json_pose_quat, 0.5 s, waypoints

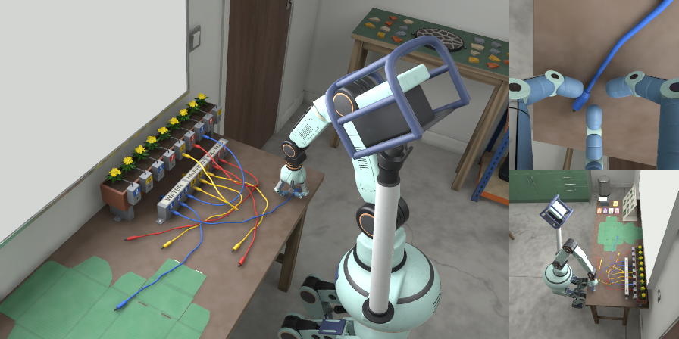R 302 -165 12, -3 -13 -99, 98 -19 0, 27, tips 0 -21 133, 19 11 132, -19 10 133. Base. Camera -55 1090 1228, 29 -70 -65, -89 -44 8
{"arm": {"position": [0.302, -0.165, 0.012], "rotation": [0.043, 0.771, 0.634, -0.053], "gripper": 0.027, "thumb": [0.000, -0.021, 0.133], "index": [0.019, 0.011, 0.132], "middle": [-0.019, 0.010, 0.133]}, "base": [0.000, 0.000, 0.000]}

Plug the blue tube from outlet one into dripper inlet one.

{"arm": {"position": [0.302, -0.169, 0.002], "rotation": [0.043, 0.773, 0.631, -0.054], "thumb": [0.000, -0.022, 0.133], "middle": [-0.019, 0.011, 0.133]}}
